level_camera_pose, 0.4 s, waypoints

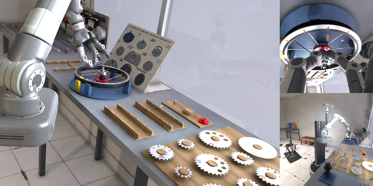R -169 447 1392, 44 89 -7, 45 -15 88, 0, tips 0 -11 176, 30 106 171, 0 10 178, -30 105 171. Base. Camera 552, 6 38 92, 99 -15 0
R458612598544589493545485588000t500500500i500500500m500500500r500500500 B500500500

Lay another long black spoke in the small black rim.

R458614598545589493545484588000t500504498m500494498
